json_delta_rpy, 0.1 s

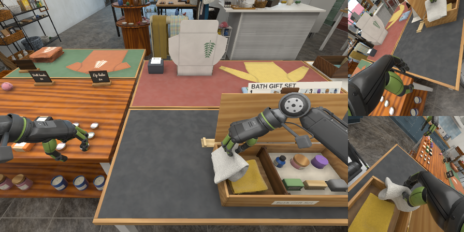R 421 -209 176, 1 2 -100, 0 100 2, 4, tips 15 44 121, 23 64 125, 6 64 124, -10 43 56, -22 42 51. L 385 304 227, 0 -1 -100, -71 70 -1, 41, tips 15 -19 124, 24 -75 126, 7 -74 125, -10 -40 66, -21 -39 60. Base. Head 0 43. Camera 105 1 637, 73 0 -68, 0 -100 0

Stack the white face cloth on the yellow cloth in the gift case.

{"right": {"position": {"x": -0.2, "y": -7.9, "z": -9.2}, "rotation": {"roll": -1.2, "pitch": 0.0, "yaw": 0.1}, "grip": 0.00}}
